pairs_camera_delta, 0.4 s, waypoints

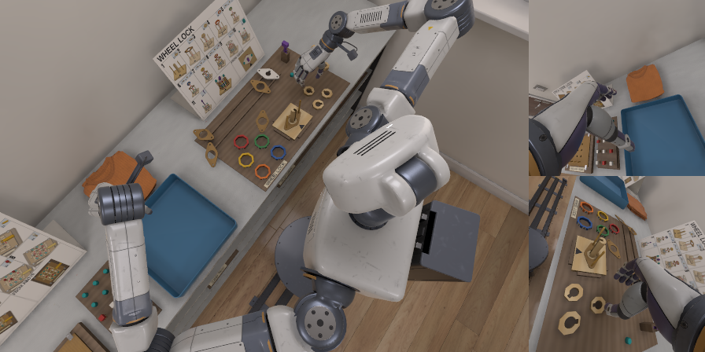R 175 -371 1106, 3 33 94, -89 43 -12, 53, tips 15 13 124, 21 81 126, 4 81 126, -12 82 122, -27 84 109. L -347 68 728, 3 33 94, 94 32 -15, 96, tips 15 12 123, 21 -106 124, 4 -106 125, -13 -107 122, -28 -104 102. Base. Camera 1880, -3 -33 -94

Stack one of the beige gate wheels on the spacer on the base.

R: position x=+10 y=+9 z=+79 rotation rx=+0.2 ry=+6.8 rz=+18.0 grip=+1 thumb thumb_x=+0 thumb_y=+0 thumb_z=+0 index index_x=+0 index_y=+0 index_z=+0 middle middle_x=+0 middle_y=+0 middle_z=+0 ring ring_x=+0 ring_y=+0 ring_z=+0 | L: position x=-1 y=+0 z=+0 rotation rx=-0.1 ry=+0.0 rz=+0.0
